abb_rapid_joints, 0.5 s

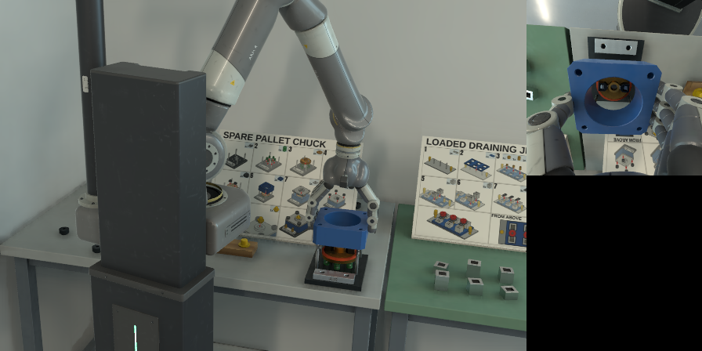R joints 40 20 7 128 -13 37 -143, 401 -228 886, 0 1 -100, -22 97 1, 124, tips 0 -76 177, 30 71 178, 0 71 178, -30 71 178. Torso joints 742. Base. Camera -1125 -732 1575, 85 41 -34, 44 -90 3
MoveAbsJ [40.4,20.5,6.9,128.1,-13.2,37.1,-143.2], vmax, fine, tool0;
g_MoveTo 123.5;
Set_thumb [0.0,-75.5,176.7];
Set_index [30.3,71.2,178.4];
Set_middle [0.0,71.3,178.4];
Set_ring [-30.3,71.3,178.2];
Set_torso [742.2];
Set_base [0.0,0.0,0.0];

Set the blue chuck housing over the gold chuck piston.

MoveAbsJ [38.8,22.5,6.2,128.0,-14.0,35.2,-140.3], vmax, fine, tool0;
g_MoveTo 109.0;
Set_thumb [0.0,-35.8,176.9];
Set_index [30.3,48.4,179.5];
Set_middle [0.0,48.5,179.4];
Set_ring [-30.3,47.6,179.2];
Set_base [0.1,0.0,0.0];
